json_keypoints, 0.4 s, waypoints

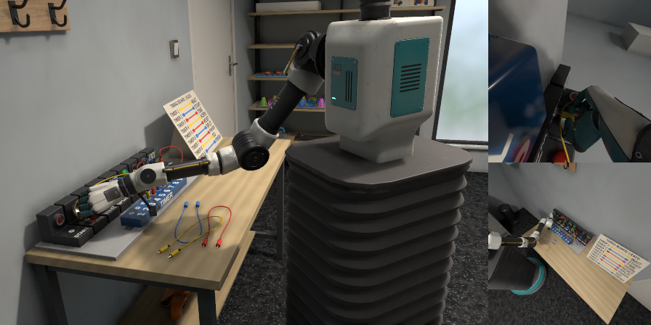R 638 -479 791, 66 -63 -42, 71 70 8, 1, tips 17 35 106, 19 56 108, 6 45 62, -10 43 56, -22 42 51. Base. Camera 641 673 1307, -40 -85 -34, -90 43 -3
{"arm": {"points": [559.4, -403.8, 841.4, 630.8, -486.5, 790.5, 645.9, -471.7, 792.1], "thumb": [17.5, 34.6, 106.5], "index": [19.2, 56.3, 108.1], "middle": [6.4, 45.4, 62.1], "ring": [-9.9, 43.1, 56.0], "little": [-21.8, 41.9, 51.0]}, "base": [0.0, 0.0, 0.000]}

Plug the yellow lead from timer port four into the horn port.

{"arm": {"points": [558.6, -403.8, 838.2, 630.5, -485.9, 787.3, 644.7, -472.0, 788.8], "thumb": [18.6, 46.7, 100.4], "index": [20.7, 45.3, 102.0], "middle": [6.4, 45.4, 63.1], "ring": [-10.4, 43.7, 55.0], "little": [-21.4, 41.3, 50.6]}}
